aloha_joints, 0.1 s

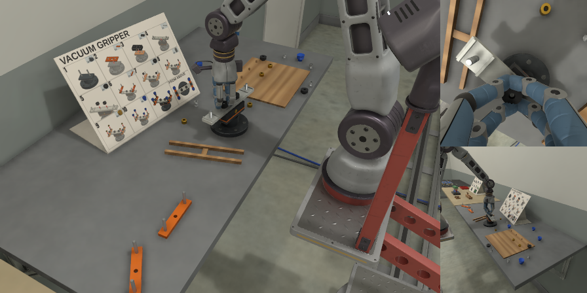R joints 6 13 123 -1 44 46, 713 -44 106, 0 -1 -100, 62 -78 0, 0, tips 19 -7 147, 18 -1 144, -18 9 147, -18 -1 144. Torso joints 379. Base. Camera 269 809 750, 36 -67 -65, -88 -47 0
[0.100, 0.230, 2.155, -0.010, 0.759, 0.805, 0.00, 0.019, -0.007, 0.147, 0.018, -0.001, 0.144, -0.018, 0.009, 0.147, -0.018, -0.001, 0.144, 0.379, 0.000, 0.000, 0.000]

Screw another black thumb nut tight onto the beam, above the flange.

[0.098, 0.229, 2.153, -0.008, 0.764, 1.091, 0.00, 0.019, 0.009, 0.139, 0.018, -0.016, 0.134, -0.018, -0.016, 0.134, -0.018, 0.016, 0.134, 0.379, 0.000, 0.000, 0.000]
